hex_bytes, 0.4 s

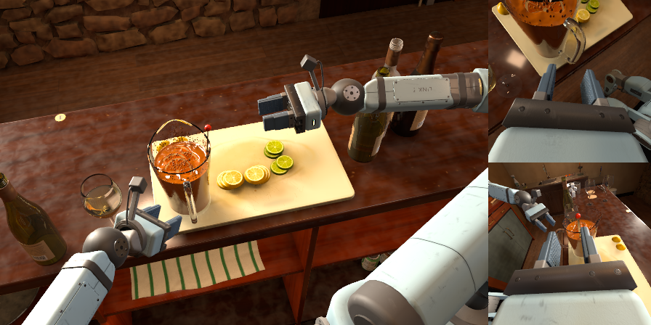R 29 673 676, -98 7 -20, -20 -2 98, 36. L -185 805 507, 42 58 70, 86 0 -51, 44. Camera 1984, -2 77 63, 100 3 0

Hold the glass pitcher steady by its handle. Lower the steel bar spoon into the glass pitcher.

8007FE8048028008009D38217A57008018007FF885
